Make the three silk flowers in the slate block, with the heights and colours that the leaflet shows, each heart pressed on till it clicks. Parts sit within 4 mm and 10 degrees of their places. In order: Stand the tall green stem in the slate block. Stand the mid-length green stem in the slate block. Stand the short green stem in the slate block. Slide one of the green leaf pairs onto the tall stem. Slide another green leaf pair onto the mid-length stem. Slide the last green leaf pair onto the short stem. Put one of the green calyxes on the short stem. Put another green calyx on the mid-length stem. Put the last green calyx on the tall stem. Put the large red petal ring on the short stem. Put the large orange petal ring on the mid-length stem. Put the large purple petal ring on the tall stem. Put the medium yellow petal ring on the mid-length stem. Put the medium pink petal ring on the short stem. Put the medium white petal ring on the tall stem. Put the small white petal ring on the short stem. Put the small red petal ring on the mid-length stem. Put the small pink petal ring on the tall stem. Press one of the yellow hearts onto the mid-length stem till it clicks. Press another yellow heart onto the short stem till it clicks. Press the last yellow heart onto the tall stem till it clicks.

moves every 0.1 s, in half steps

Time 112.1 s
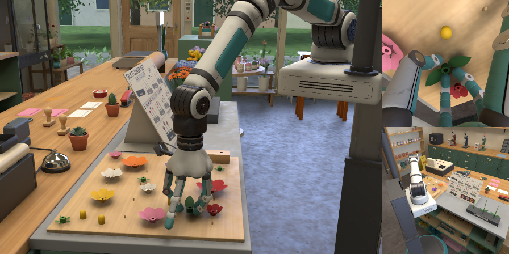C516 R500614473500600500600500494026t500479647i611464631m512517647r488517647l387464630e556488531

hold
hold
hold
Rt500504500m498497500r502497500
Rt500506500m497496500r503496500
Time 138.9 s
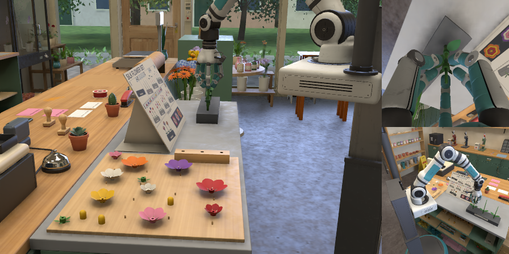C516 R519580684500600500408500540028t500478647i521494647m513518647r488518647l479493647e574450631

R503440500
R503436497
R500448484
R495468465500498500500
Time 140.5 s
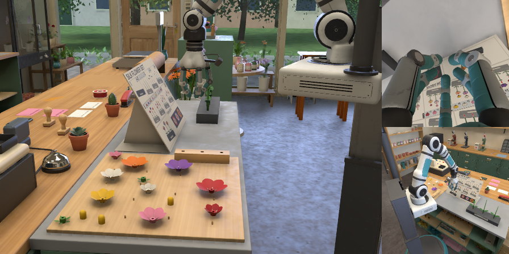C516 R503577611500600500400500494028t500478647i521494647m513518647r488518647l479493647e572440599

R472526382499470502500
R472526382497470500500
R469526382497470500500
R469528382499470502500
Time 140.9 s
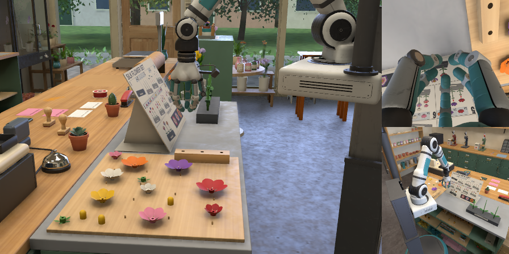C516 R496583585501600500404501472028t500478647i521494647m513518647r488518647l479493647e564445589

R467528383499470502500
R467528383497470500500
R465530384497472500500
R464530386499474502500
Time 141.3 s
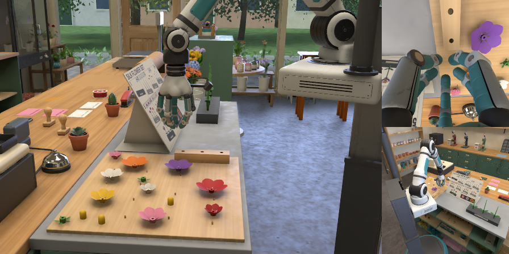C516 R488589559501600500412501452028t500478647i521494647m513518647r488518647l479493647e556453577

R461530386499476502500
R460530388499476502500
R457532388499478502500
R453534392499482502500
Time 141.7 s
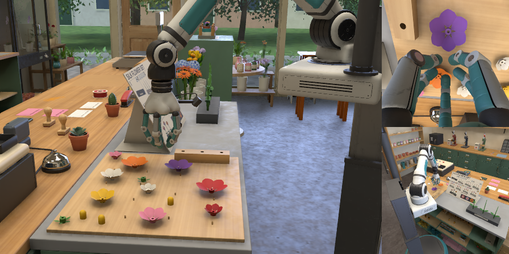C516 R479597534500600501422501437028t500478647i521494647m513518647r488518647l479493647e548465564

R449534404497484500500
R446530420497486500500
R452522451499492502500
R465514477499496502500
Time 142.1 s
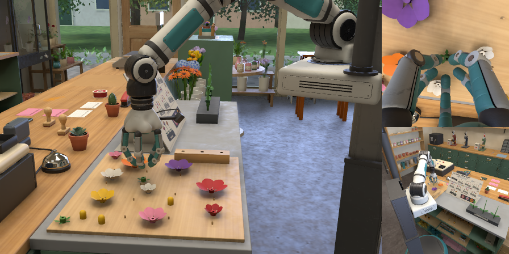C516 R468604517501600501429501430028t500478647i521494647m513518647r488518647l479493647e542482555

R481504495
hold
hold
hold
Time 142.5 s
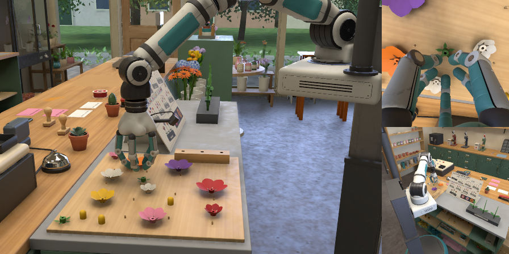C516 R465604516501600500429500429028t500478647i521494647m513518647r488518647l479493647e540484555

hold
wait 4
R507500503t500504500i496501500m497496500r502497500l504501500
R512504504t500504498i494502497m496495497r503496497l506502497
R515508504500498500500t500514493i480506489m488483489r511484490l520506489
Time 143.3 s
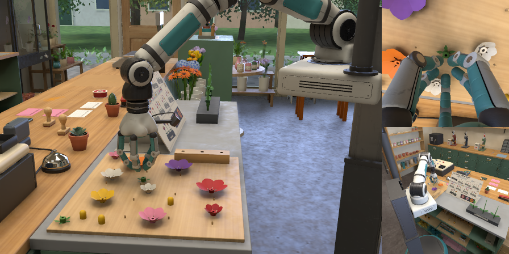C516 R466605517501600500429500429020t500482646i517495646m510514646r490515645l483495646e541484555

R514510501t500502500i498500500m499499500r501498500l502500500
R512510502499498502500t500505498i493502497m495494497r504494497l507502497
R509514502t500506497i492503495m495492495r505493495l508503495
R506520502t500497501i504499502m502503502r497504502l496499502
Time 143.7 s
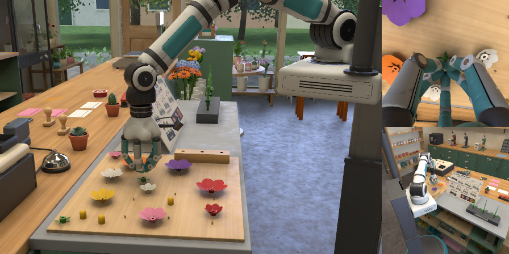C516 R468609517500600499430500428006t500488643i509496642m506508643r494509642l491497642e541484554

R504528501t500495503i507498504m504506504r496505504l493498504
R503526500
R503520500
R502508501
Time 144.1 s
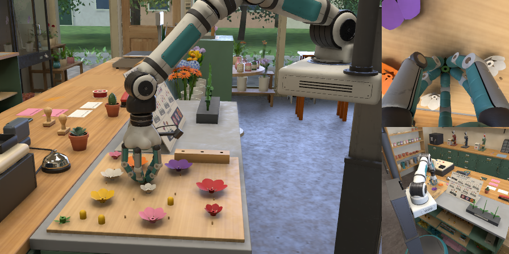C516 R468614517500600500430500428019t500482647i516494646m510514647r490514646l484495646e540488554

R503502503
hold
hold
Rt500502500i499501500m499498500r501499500l501500500
Rt500505500i496502500m497496500r503496500l504501500
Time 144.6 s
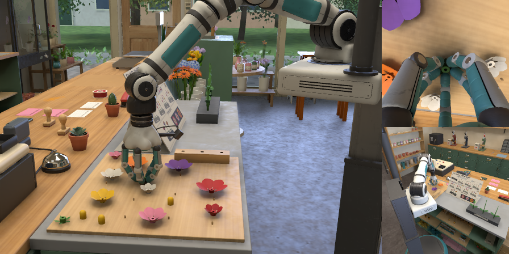C516 R468614517500600499430500428018t500483647i516495647m510514647r490514646l484495646e539488554

Rm497495500
Rt500505500i495501500m497495499r503496500l505502500
Rt500506500i495501500m496494499r503496500l505502500
Rt500501500i497501500m496494499r501499500l505502500
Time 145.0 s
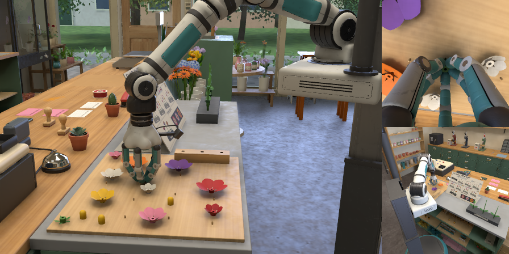C516 R468614517500600499430499428011t500487648i513496648m508511648r492511648l487496648e539488554

Rt500503498i496501498m497496498r503496498l504501498
Rt500507495i491503494m494492494r506492494l508503494
Rm494492493l509503494
Rl508503495
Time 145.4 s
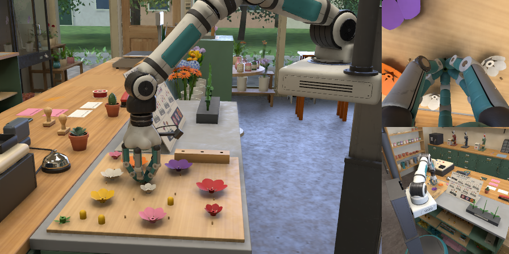C516 R468614517500600499430499428009t500487647i512496647m507510647r492510647l488496647e539488554

Rm495493495
hold
hold
R504480501
R503458503
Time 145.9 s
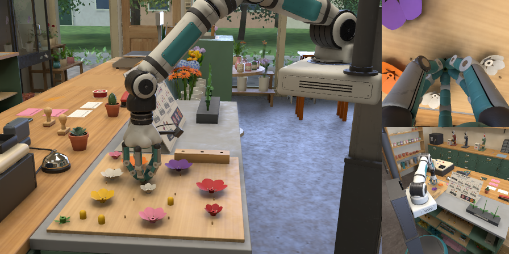C516 R468612517500600499430500428009t500487647i512496647m507510647r492510647l488496647e540487554

R504440508
R509436523500502500500
R515434554500506500500
R523434583501508498500
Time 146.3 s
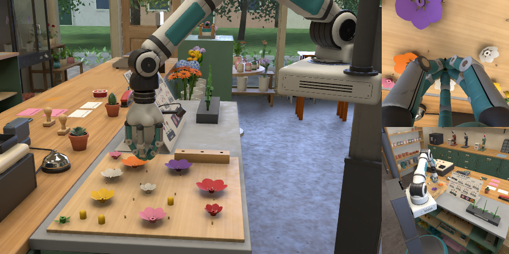C516 R470598525500600499428499430009t500487647i512496647m507510647r492510647l488496647e543475558

R528438602501510498500
R530444612500514500500
R529448616500514500500
R531452618501516498500
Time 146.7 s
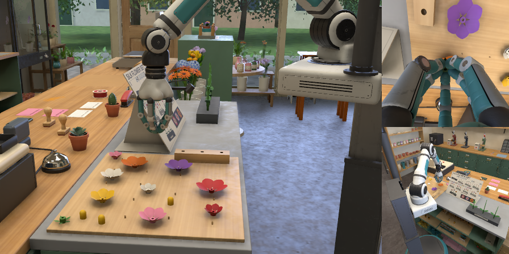C516 R476587549500600499422499438009t500487647i512496647m507510647r492510647l488496647e550460571

R531456618501518498500
R532458619503518500500
R532460619503518500500
R531462621501520498500
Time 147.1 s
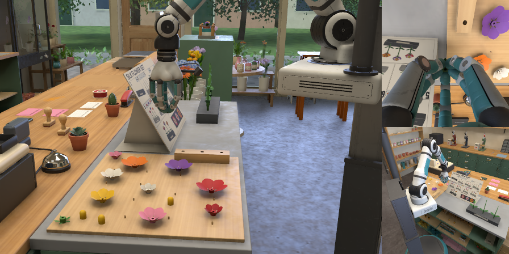C516 R482578575500600500414499449009t500487647i512496647m507510647r492510647l488496647e558449583

R531464621501520498500l508501496
R532464622501520498500
R532466622501522498500
R531466621500524500500
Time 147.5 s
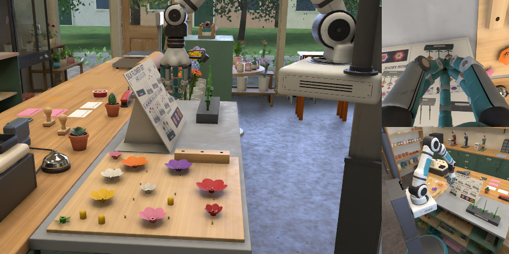C516 R488571601500600499407500464009t500487647i512496647m507510647r492510647l488496647e566444594

R531468621502522501500
R532470622503522500500
R532470622501524498500
R531470623501524498500
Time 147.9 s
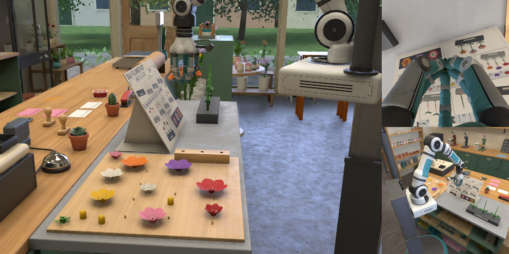C516 R495564628500600499402500481009t500487647i512496647m507510647r492510647l488496647e572441603

R531472623501522498500
R532474622503522500500
R532476622502522501500
R534476623500522500500
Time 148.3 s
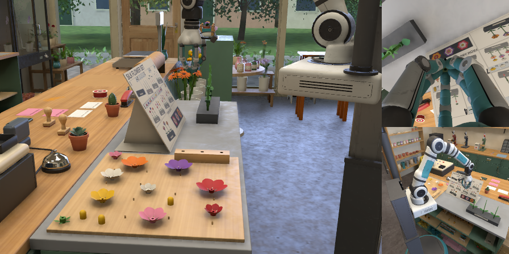C516 R501559654500600499400500497009t500487647i512496647m507510647r492510647l488496647e576441612

R533476625501522498500
R531478623503522500500
R531480623503522500500
R533480625500520500500
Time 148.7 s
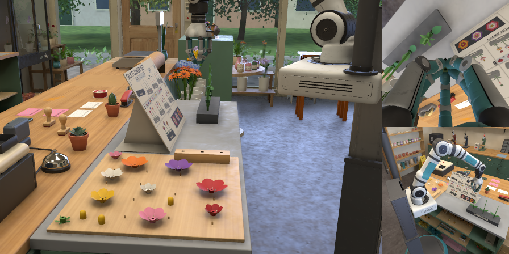C516 R508555681500600499401500514009t500487647i512496647m507510647r492510647l488496647e577444622

R534482623500518500500
R534486623503518500500
R532488622503516500500
R531490623500516500500
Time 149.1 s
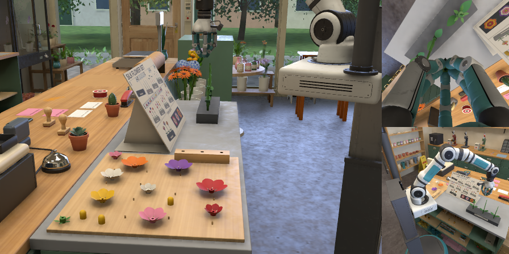C516 R515552708500600499403500526009t500487647i512496647m507510647r492510647l488496647e576451634

R531494623500514500500
R532500622503512500500
R530510612503512500500
R527520597502510501500
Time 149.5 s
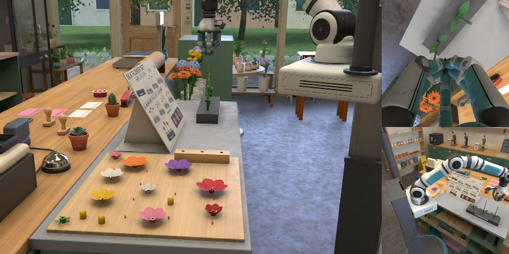C516 R521553734500600499406501535009t500487647i512496647m507510647r492510647l488496647e575464650

R518526564
R509526530503502500500
R504514508503502500500
R501504498
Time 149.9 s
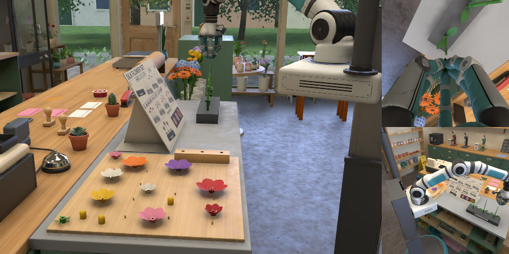C516 R523558741500600500407500537009t500487647i512496647m507510647r492510647l488496647e575472656

hold
hold
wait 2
R501498496
R499498494
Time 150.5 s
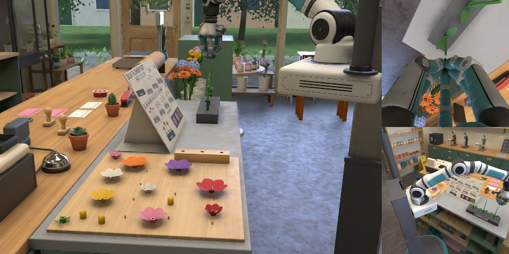C516 R523558741500600500407500537009t500487647i512496647m507510647r492510647l488496647e575472656

Rt500506497r505492495l508503496
hold
hold
R505504494
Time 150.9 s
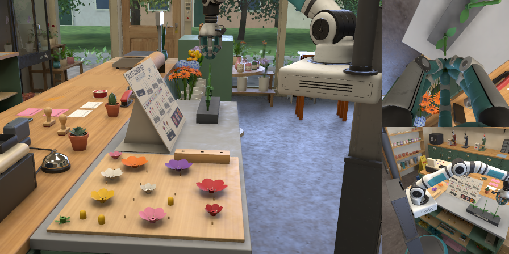C516 R522558740500600500407500537009t500487647i512496647m507510647r492510647l488496647e574472656

R508510491
R508516491
R508520491
R505518494
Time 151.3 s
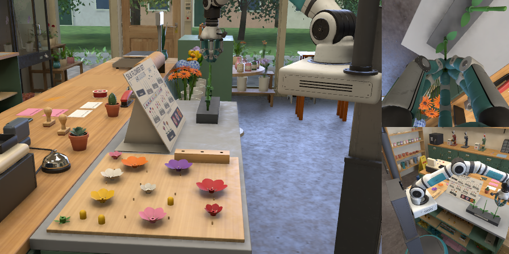C516 R524562739500600500407500537009t500487647i512496647m507510647r492510647l488496647e575471655

R503514497
R501512498
R501514498
R501516498
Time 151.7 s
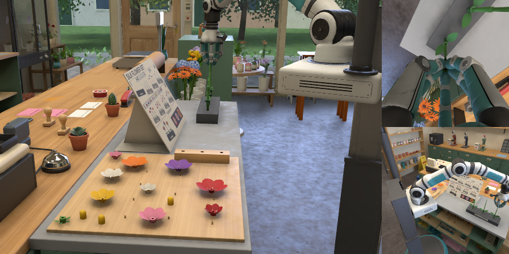C516 R524566739500600500407500537009t500487647i512496647m507510647r492510647l488496647e575472656

R501520498
R501526498
R503530497
R503528497
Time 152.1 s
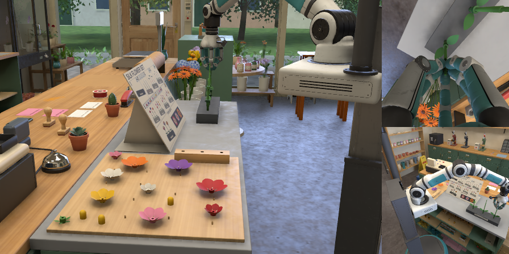C516 R524572739500600500407500537009t500487647i512496647m507510647r492510647l488496647e574474657

R501522498
R501516498
R501510498
hold
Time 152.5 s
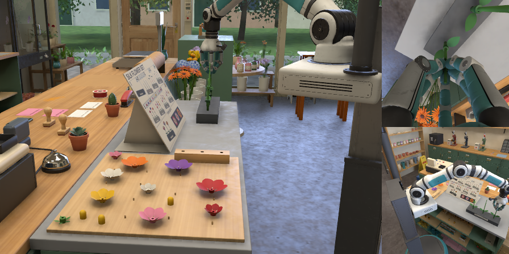C516 R524575739500600500407500537009t500487647i512496647m507510647r492510647l488496647e573476658

R501500496
hold
R501498498
Rt500505498i494502497m497495497r504494496l506502496
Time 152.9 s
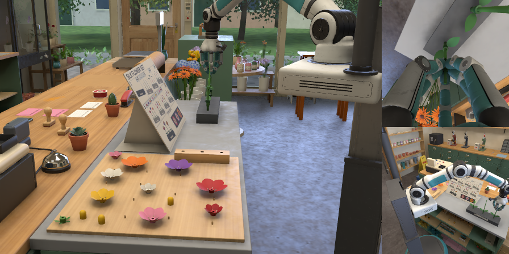C516 R524576739500600500407500537009t500487647i512496647m507510647r492510647l488496647e573476658

Rt500502499i498501499m499498499r501498499l502501499
Rt500499500i501500500m500501500r500501500l499500500
Rm500501500r500501500
Rt500499500m501501500r499501500
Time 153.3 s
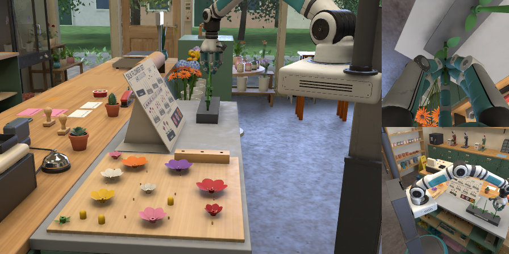C516 R524576739500600500407500537013t500486647i513496647m508511647r491512647l487496647e573476658

Rt500499500i501500500l499499500
Rt500497500i503499500m502502500r498502500l497499500
Rt500493499i506498499m505506499r497505499l493498499
Rt500493499i507498499m505506499r496506499l493498499
hold
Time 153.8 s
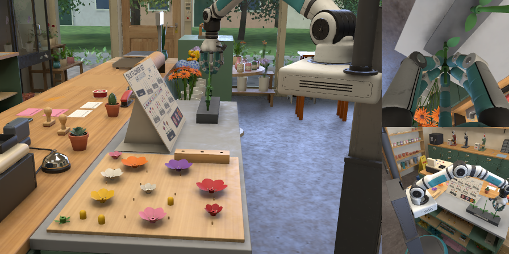C516 R524576739500600500407500537023t500480647i518494646m511515646r489515646l482494646e573476658

hold
hold
hold
hold
R503476497
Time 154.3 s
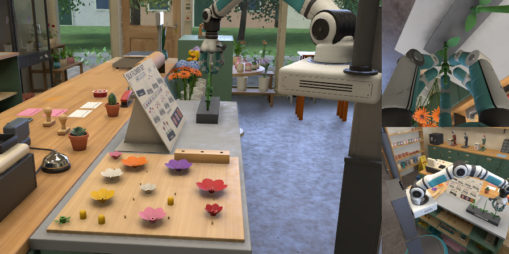C516 R524576739500600500407500537029t500478646i521493646m513518646r487518646l479493646e573476658

R503454497
R501438498
R498438496
R489454488500498500500
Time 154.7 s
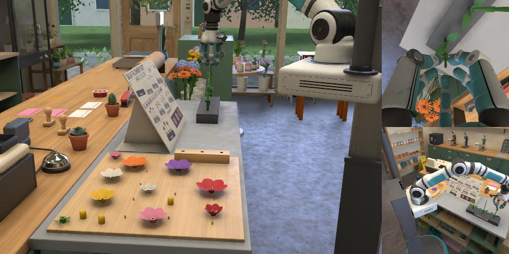C516 R524565739500600500407500537029t500478646i521493646m513518646r487518646l479493646e575471656

R476470475500494500500
R450482454500488500500
R428486434500480500500
R412492418500474500500
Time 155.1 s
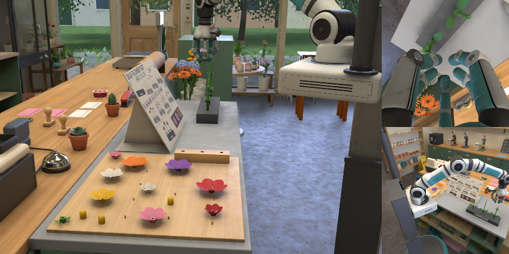C516 R513560730500600500404500529029t500478646i521493646m513518646r487518646l479493646e571468650

R407494414500470500500
R409498418500472500500
R418502426500478500500
R442506445499486502500
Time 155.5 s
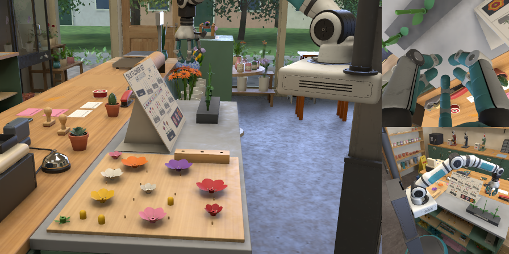C516 R493560713500600501400500509029t500478646i521493646m513518646r487518646l479493646e562468643

R464506465499492502500
R484502485
hold
hold
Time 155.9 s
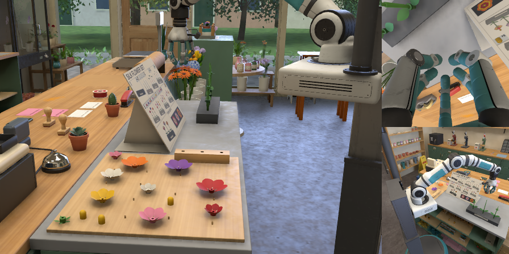C516 R488561708500600500400500505029t500478646i521493646m513518646r487518646l479493646e560469641

hold
hold
hold
R504498501
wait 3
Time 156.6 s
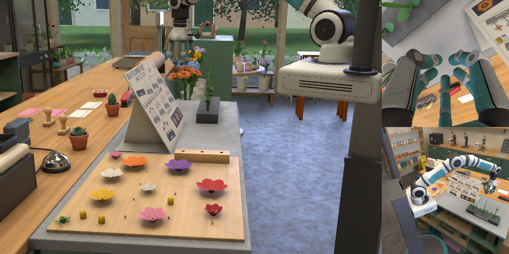C516 R488561708500600500400500506029t500478646i521493646m513518646r487518646l479493646e560469642

B496500500
B483501500
B468503500
B457504500
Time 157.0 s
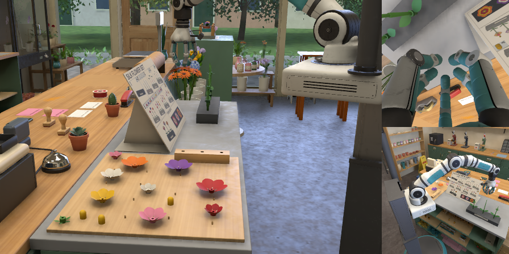C516 R493562705500600500400500505029t500478646i521493646m513518646r487518646l479493646e566468637

B455504500
B462503500
B477502500
B492502500
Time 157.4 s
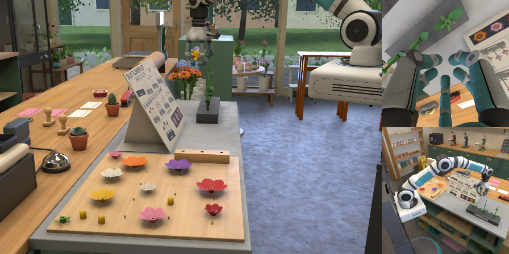C516 R508560695499600500400499506029t500478646i521493646m513518646r487518646l479493646e579469629

B499504500
B498508500
B495513500
B492518500
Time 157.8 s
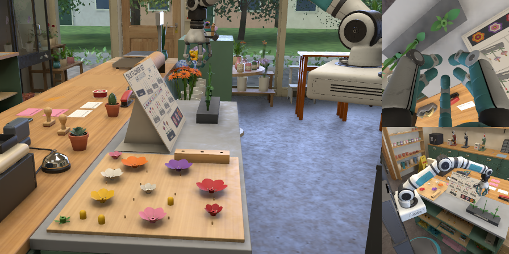C516 R506562693500600500400500505029t500478646i521493646m513518646r487518646l479493646e578469625

B489522500
B487526501
B485531501
B484535500
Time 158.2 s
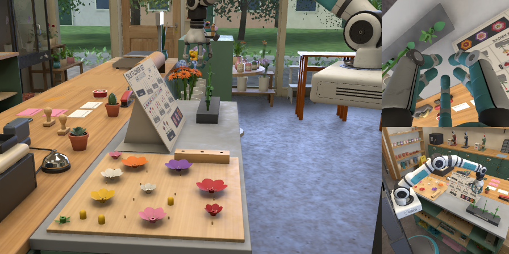C516 R506561680500600500400500505029t500478646i521493646m513518646r487518646l479493646e577469613

B482538500
B480541500
B479545500
B478548501
